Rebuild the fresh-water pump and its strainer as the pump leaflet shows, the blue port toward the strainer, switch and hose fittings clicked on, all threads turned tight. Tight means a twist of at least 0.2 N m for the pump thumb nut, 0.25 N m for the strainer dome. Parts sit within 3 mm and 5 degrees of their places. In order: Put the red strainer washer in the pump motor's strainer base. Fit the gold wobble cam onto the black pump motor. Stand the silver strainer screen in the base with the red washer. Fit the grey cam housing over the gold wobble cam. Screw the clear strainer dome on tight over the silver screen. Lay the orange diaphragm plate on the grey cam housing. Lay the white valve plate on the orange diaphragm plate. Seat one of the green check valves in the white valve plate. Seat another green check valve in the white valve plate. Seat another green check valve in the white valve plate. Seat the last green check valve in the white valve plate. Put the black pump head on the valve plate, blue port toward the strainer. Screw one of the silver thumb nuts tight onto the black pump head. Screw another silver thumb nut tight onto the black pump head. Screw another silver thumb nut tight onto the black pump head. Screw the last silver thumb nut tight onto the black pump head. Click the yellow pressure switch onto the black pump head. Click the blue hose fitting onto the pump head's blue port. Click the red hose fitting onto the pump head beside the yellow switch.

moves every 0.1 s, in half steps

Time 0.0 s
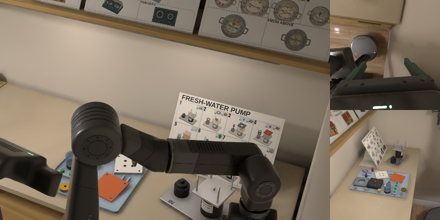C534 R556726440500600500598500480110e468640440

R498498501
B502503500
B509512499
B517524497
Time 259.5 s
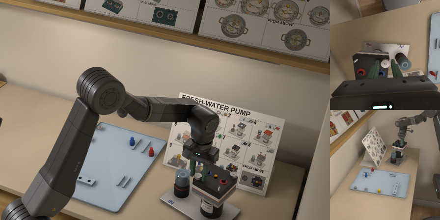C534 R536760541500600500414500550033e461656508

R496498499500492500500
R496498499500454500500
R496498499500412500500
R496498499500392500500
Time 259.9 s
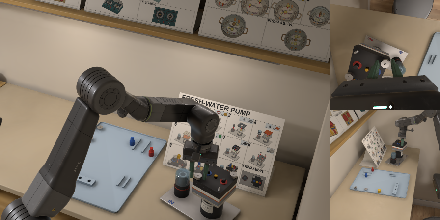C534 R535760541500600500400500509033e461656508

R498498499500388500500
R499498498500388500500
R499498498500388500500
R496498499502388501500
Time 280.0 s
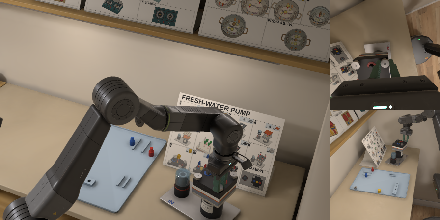C534 R552759528500600500429500430024e471661504

R496500499500612500500
R496500499500612500500
R496500499500612500500
R498500499500612500500
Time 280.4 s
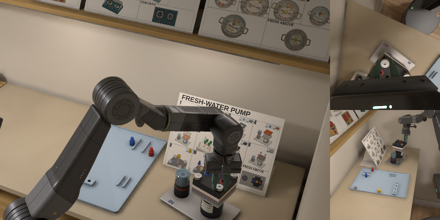C534 R552759528500600500400500506024e471661504

R498500499500612500500
R496500499500604500510
R496500499500566500509
hold
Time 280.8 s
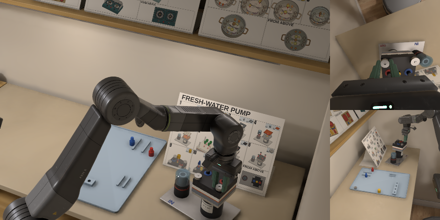C534 R552759528500600500421500562024e471661504

hold
hold
R499498498500500500500
R499498498500498500500
R499498498500484500500
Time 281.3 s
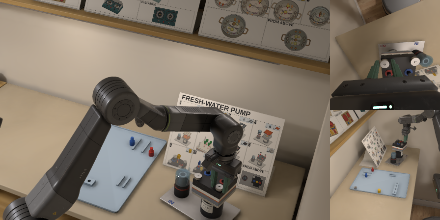C534 R552759528500600500421500561033e471661504

R498498499500466500500
R498498499500434500500
R496498499500406500500
R497498497500394500500
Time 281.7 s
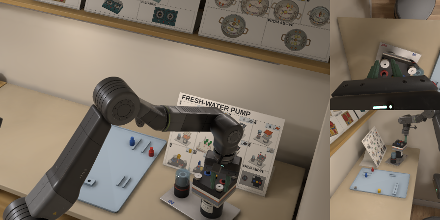C534 R552759528500600500402500520033e471661504

R499498498502390501500
R498498499502390501500
R498498499500392500500
R496498499501392498500
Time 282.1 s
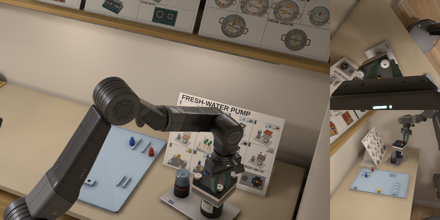C534 R552759528500600500418500443033e471661504

R496498499500390500500
R499498498500390500500
R498498499500390500500
R498498499500390500500
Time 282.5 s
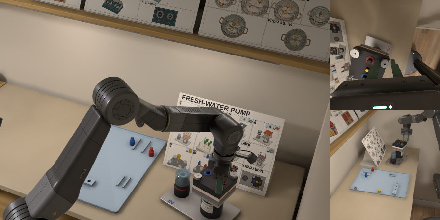C534 R552759528500600500486500401033e471661504

R496498499500392500500
R499500498500392500500
R499498498500390500500
R498498499500390500500
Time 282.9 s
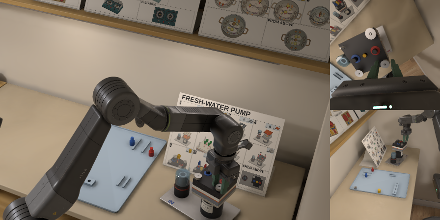C534 R552759528500600500562500422033e472661504

R496498499500392500500
R496498499500392500500
R498498499500390500500
R498498499500390500500
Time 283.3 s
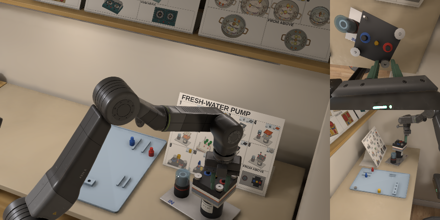C534 R552759528500600500600500492033e471661504

R496498499500390500500
R497498497500390500500
R499498498502392501500
R498498499502392501500
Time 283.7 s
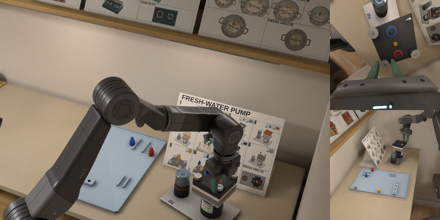C534 R552759528499600500574501567033e472661504

R498498499501398498467
R496498499501434498500
R496498499500474500500
R499498498500494500500
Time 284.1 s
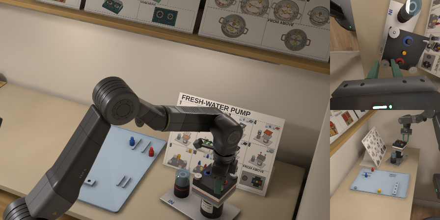C534 R552759528500600500533500594029e471661504

hold
hold
hold
hold
R498498499500542500500
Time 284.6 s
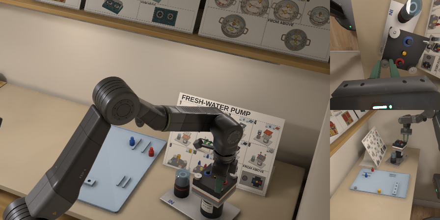C534 R552759528500600500536500593023e471661504

R498500499500586500500
R498500499500604500500
R499500498500604500500
R499500498500604500500
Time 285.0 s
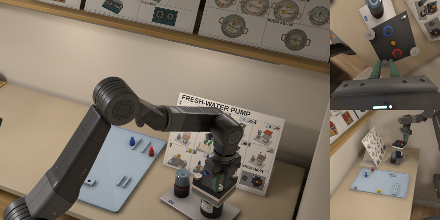C534 R552759528500600500590500543023e472661504

R497500497500604500500
R497500497500604500500
R497500497500604500500
R497500497498604499500
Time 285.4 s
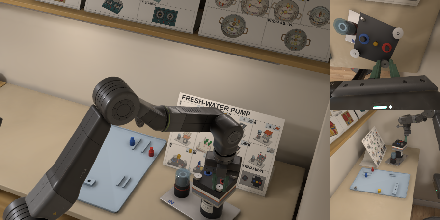C534 R552759528500600500595500467023e471661503

R496500499498604499500
R496500499500604500500
R496500499500604500500
R496500499500604500500
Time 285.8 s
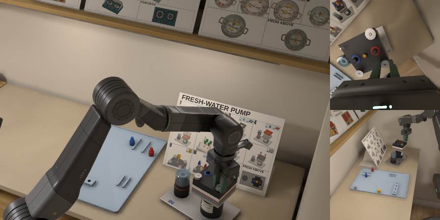C534 R552759528500600500545500411023e471661504

R496500499500604500500
R496500499500604500500
R496500499500604500500
R496500499500604500500
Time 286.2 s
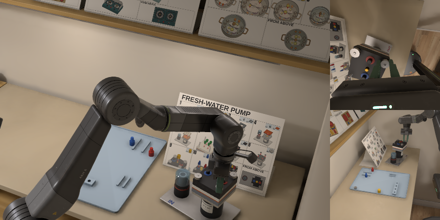C534 R552759528500600500469500405023e471661504

R496500499500604500500
R496500499500604500500
R496500499500604500500
R496500499500604500500
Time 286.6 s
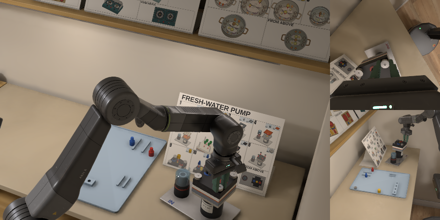C534 R552759528500600500412500453023e471661504

R496500499500604500500
R496500499500604500500
R496500499500604500500
R496500499500604500500
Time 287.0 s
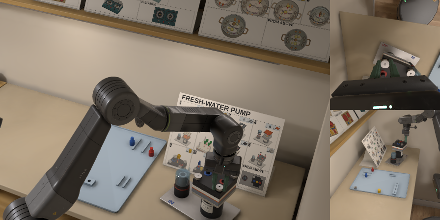C534 R552759528500600500404500529023e471661504

R498500499500598500510
R498500499500562500500
R498500499500522500500
hold
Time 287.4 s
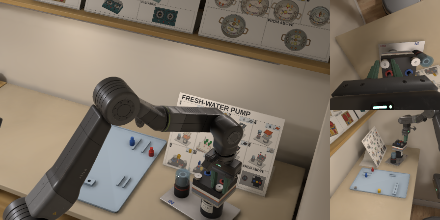C534 R552760528500600500421500562033e472661504

R498498499500492500500
R496498499500454500500
R496498499500412500500
R498498499500392500500
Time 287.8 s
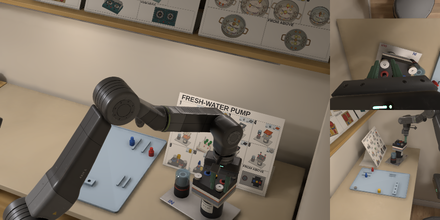C534 R552760528500600500403500523033e472661504

R498496499502388501500
R498498499502388501500
R499498498501388498500
R499498498501388498500
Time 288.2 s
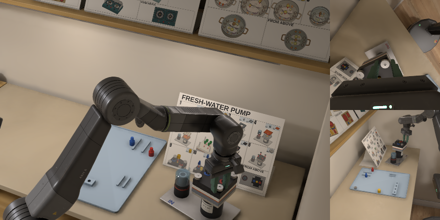C534 R552760528500600500418500443033e471661504

R496496499500388500500
R496498499500388500500
R498498499500388500500
R498498499500388500500
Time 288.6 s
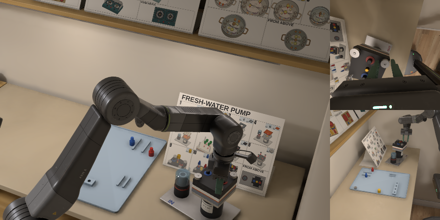C534 R552759528500600500487500401033e471661504

R498498499500388500500
R497498497500388500500
R497498497500388500500
R498498499500388500500
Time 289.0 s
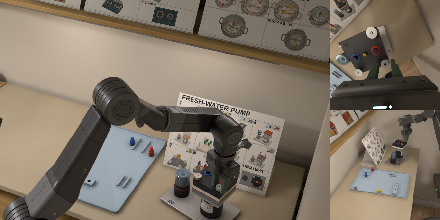C534 R552759528500600500565500424033e471661504

R498498499500388500500
R498498499500388500500
R496498499501390498500
R496498499501390498500
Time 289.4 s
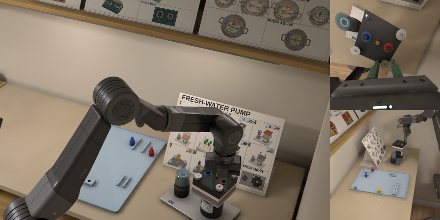C534 R552759528500600500600500496033e471661504

R497498497500388500500
R499498498500388500500
R498498499500388500500
R498498499500388500500
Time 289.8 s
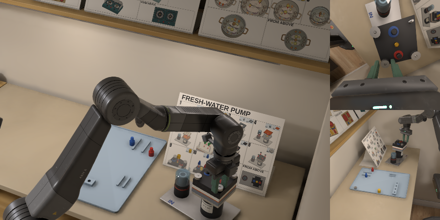C534 R552759528500600500570500572033e471661504

R498498499500388500500
R498498499500388500500
R496498499501396498467
R496498499502432499500
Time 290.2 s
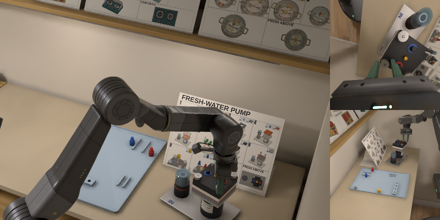C534 R552759528500600500500500600033e471661504

R499498498502472501500
R499498498
hold
hold
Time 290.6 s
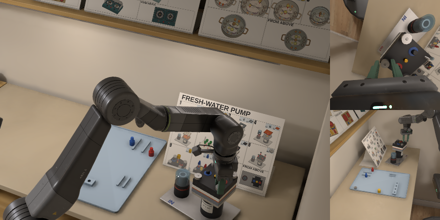C534 R552759528500600500494500600031e471661504

hold
hold
hold
R498498499500544500500
R498498499500586500500
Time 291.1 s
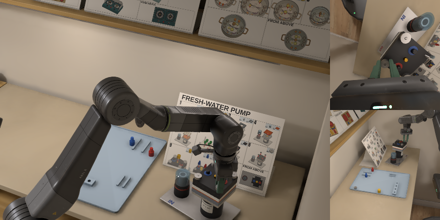C534 R552759528500600500506500600023e471661504

R498498499498602499500
R498498499498604499500
R498498499500604500500
R499498498500604500500
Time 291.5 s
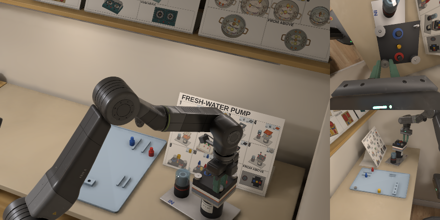C534 R552759528500600500574500567023e471661504

R499498498500604500500
R497498497500604500500
R497498497500604500500
R496498499500604500500
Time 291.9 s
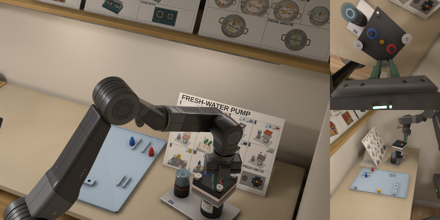C534 R552759528500600500600500497023e471661504

R496498499500604500500
R496498499500606500500
R497498497500606500500
R497498497500604500500
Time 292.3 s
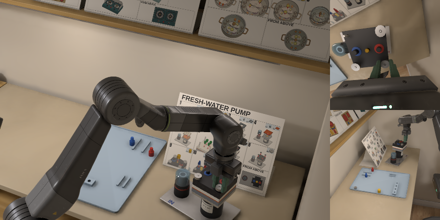C534 R552759528500600500568500427023e471661504

R496498499500604500500
R496498499500604500500
R496498499500604500500
R496498499502604501500
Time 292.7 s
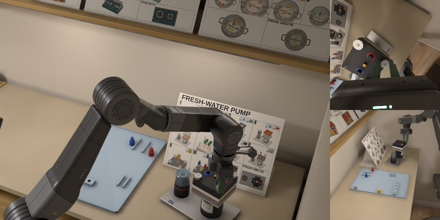C534 R552759528500600500498500400023e471661504

R496498499502604501500
R496498499500604500500
R496498499500604500500
R496498499500604500500
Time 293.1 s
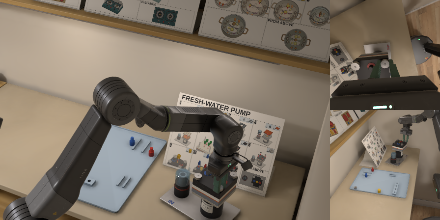C534 R552759528500600500429500430023e471661504

R496498499500604500500
R496498499500604500500
R496498499500606500500
R496498499500606500500
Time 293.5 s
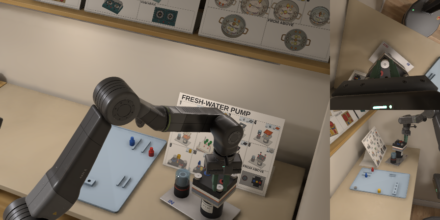C534 R552759528500600500400500500023e472661504

R496498499500604500500
R498498499500596500510
R498498499500560500500
R498498499501522498500
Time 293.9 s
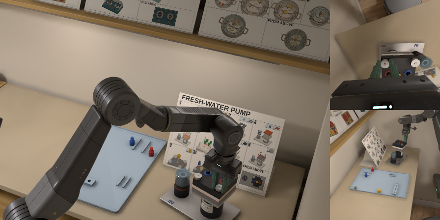C534 R552759528499600500420499560023e472661504

hold
R498498499500500500500
hold
R496500499500492500500
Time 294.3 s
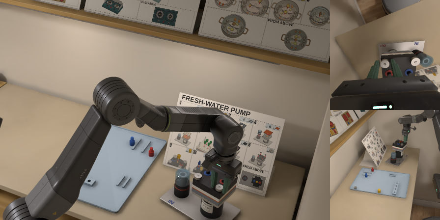C534 R552759528500600500421500562033e472661504

R496498499500454500500
R498498499500412500500
R498498499500392500500
R498498499501388498500
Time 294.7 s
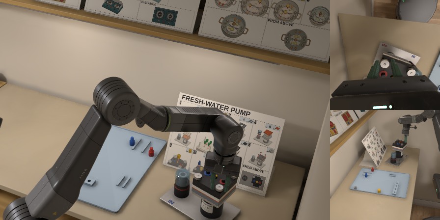C534 R552760528499600500401499512033e472661504

R496498499501388498500
R497498497500388500500
R499498498500388500500
R499498498500388500500
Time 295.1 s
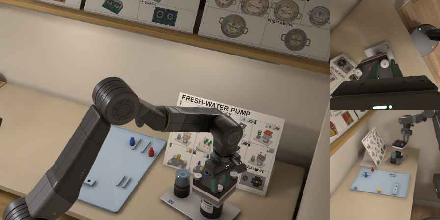C534 R552760528500600500424500435033e471661504

R496498499500388500500
R496498499500390500500
R498498499500390500500
R498498499500388500500
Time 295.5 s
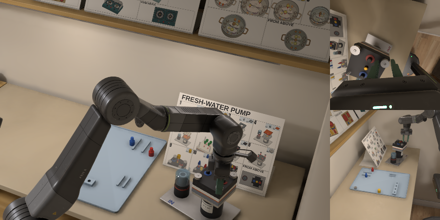C534 R552760528500600500497500400033e471661504

R498498499500388500500
R498498499500388500500
R499498498500388500500
R497498497500388500500
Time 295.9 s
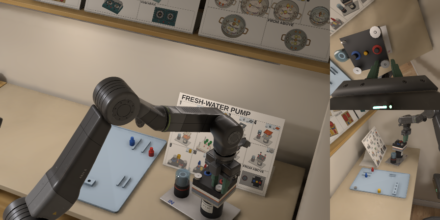C534 R552759528500600500572500431033e472661504

R496498499500388500500
R498496499500388500500
R498498499501388498500
R498498499501388498500
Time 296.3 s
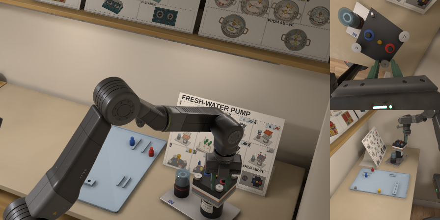C534 R552759528500600500600500507033e472661504

R496498499500388500500
R496498499500388500500
R499498498500388500500
R499498498500388500500
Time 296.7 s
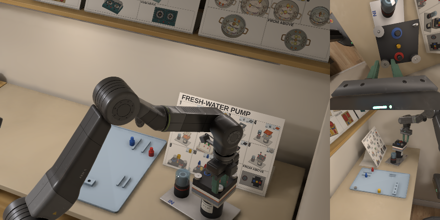C534 R552759528500600500562500579033e471661504

R498498499500388500500
R498498499500396500467
R496498499502434499500
R496498499502474499500
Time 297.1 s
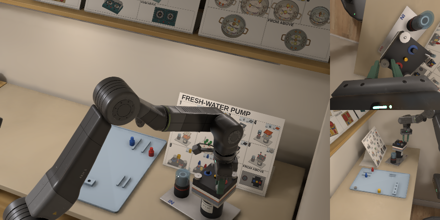C534 R552759528500600500497500600033e471661504

R499498498500494500500
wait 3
R498496499
hold
hold
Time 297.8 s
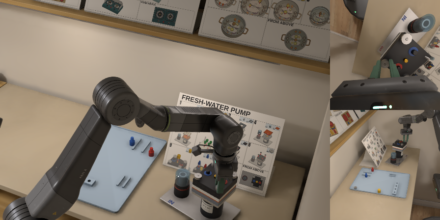C534 R552759528500600500494500600023e471661504

R498498499500546500500
R498498499500592500500
R498498499500610500500
R499498498500612500500
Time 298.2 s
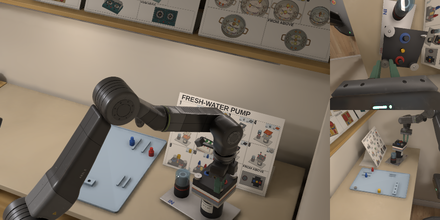C534 R552759528500600500555500583023e471661504

R499498498498612499500
R499498498498612499500
R499498498500614500500
R497498497500614500500
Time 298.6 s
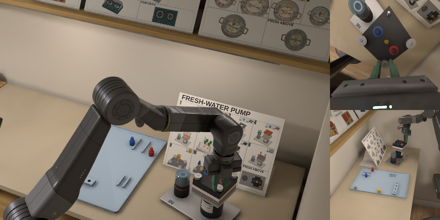C534 R552759528500600500599500514023e471661504

R497498497500612500500
R497498497500612500500
R497498497500612500500
R497498497500612500500
